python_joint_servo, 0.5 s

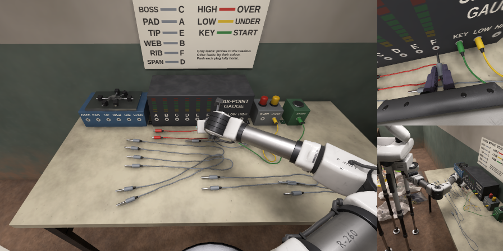R joints 51 92 -97 124 -132 60 65, 774 123 854, 64 23 -73, 35 -94 2, 12. Torso joints 575. Base. Head 20 44. Camera 248 28 1371, 68 24 -69, 34 -94 0
arm.servo_j([0.894, 1.609, -1.698, 2.168, -2.295, 1.052, 1.140])
arm.gripper.move(0.012)
torso.move(0.575)
base.move(0.000, 0.000, 0.000)
head.move(0.342, 0.761)

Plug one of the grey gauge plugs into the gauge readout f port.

arm.servo_j([0.865, 1.614, -1.694, 2.131, -2.261, 1.060, 1.129])
arm.gripper.move(0.000)
